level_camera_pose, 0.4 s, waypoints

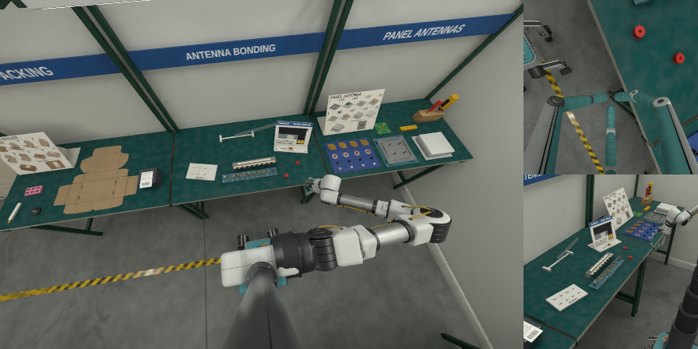R 297 1075 391, -13 96 26, 70 -10 71, 15, tips 0 -14 199, 12 7 200, -12 7 199. Base. Camera 1160, -1 91 42, 100 1 0
R574769348487596526570490571015t500500500i500500500m500500500 B500500500

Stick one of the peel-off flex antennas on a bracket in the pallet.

R542769377475584548564477573015t500501500
